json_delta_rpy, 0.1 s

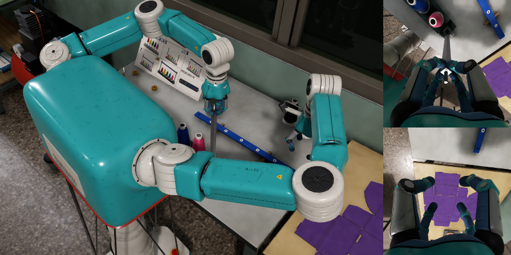R 419 -391 322, -1 0 -100, 85 -53 -1, 57, tips 0 -36 123, 36 0 123, 0 35 123, -36 0 123. L 330 -116 326, 0 0 -100, 99 11 0, 7, tips 0 9 122, 11 0 123, 0 -12 122, -9 0 123. Base. Camera -268 -692 1116, 45 52 -72, 75 -66 -1

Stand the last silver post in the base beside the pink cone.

{"left": {"position": {"x": 1.7, "y": 1.4, "z": -2.9}, "rotation": {"roll": 0.0, "pitch": 0.0, "yaw": 0.3}, "grip": 0.00}}
